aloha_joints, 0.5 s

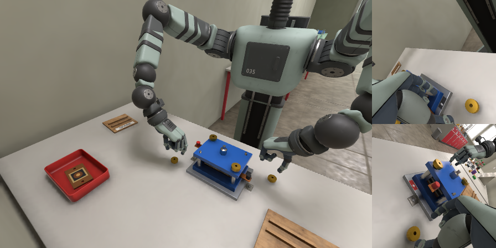R joints 119 27 23 93 -2 -40 -106, 483 -148 839, 0 0 -100, -14 99 0, 28, tips 12 11 104, 13 67 105, 5 37 62, -8 34 55. L joints 132 7 -5 111 -38 -35 -101, 395 138 863, 0 1 -100, 36 93 0, 28, tips 13 -11 105, 13 -68 105, 5 -37 62, -8 -34 55. Torso joints 682. Base. Camera 853 128 1239, -71 -45 -54, -55 84 2
[2.311, 0.126, -0.086, 1.939, -0.655, -0.604, -1.771, 0.35, 0.013, -0.011, 0.105, 0.013, -0.068, 0.105, 0.005, -0.037, 0.062, -0.008, -0.034, 0.055, 2.080, 0.479, 0.399, 1.626, -0.041, -0.697, -1.845, 0.35, 0.012, 0.011, 0.104, 0.013, 0.067, 0.105, 0.005, 0.037, 0.062, -0.008, 0.034, 0.055, 0.682, 0.000, 0.000, 0.000]

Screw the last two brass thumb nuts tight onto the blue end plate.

[2.281, 0.264, -0.143, 2.215, -0.579, -0.034, -1.554, 0.36, 0.013, -0.012, 0.105, 0.012, -0.068, 0.105, 0.005, -0.037, 0.062, -0.008, -0.034, 0.056, 1.988, 0.397, 0.370, 1.482, -0.095, -0.849, -1.987, 0.35, 0.012, 0.011, 0.105, 0.013, 0.067, 0.105, 0.005, 0.037, 0.062, -0.008, 0.034, 0.054, 0.682, 0.000, 0.000, 0.000]
